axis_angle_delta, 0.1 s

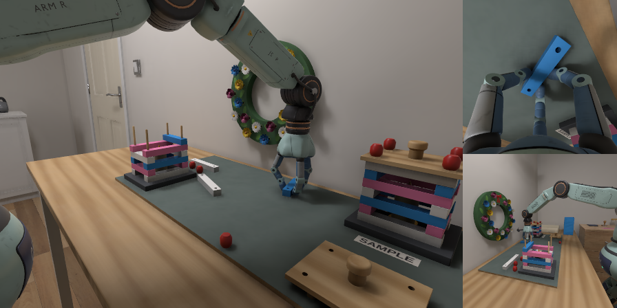R 614 -177 25, 1 0 -100, 33 -94 0, 27, tips 0 -24 147, 19 11 146, -16 10 146. Base. Camera 53 -525 283, 67 70 -25, 73 -69 1

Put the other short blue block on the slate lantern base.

position: 0.0 0.0 2.9; rotation: 0.31 -0.93 -0.17 0.1; gripper: 0.8; thumb: 0.0 0.7 -0.2; index: -0.6 -0.5 -0.3; middle: 0.5 -0.4 -0.2
base: 0.0 0.0 0.0
